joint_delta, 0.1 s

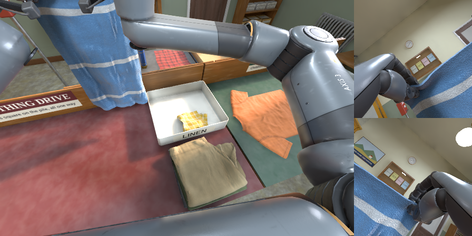R joints 88 41 -67 102 6 -65 83, 664 89 593, 81 18 -56, 54 17 82, 0, tips 17 42 121, 24 56 124, 6 55 124, -13 51 121. L joints 33 66 -10 124 13 -60 59, 633 288 584, 82 5 -58, -57 -7 -82, 0, tips 15 -39 124, 24 -51 125, 6 -52 126, -13 -48 121. Torso joints 727. Base. Head -8 53. Camera 124 -10 674, 60 -9 -80, -14 -99 0

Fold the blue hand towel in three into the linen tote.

Rt504523488i499485494m500491496r500500500 L499500500500500500500500t507464482i498521490m500512494r500500500 B500500500 E499500
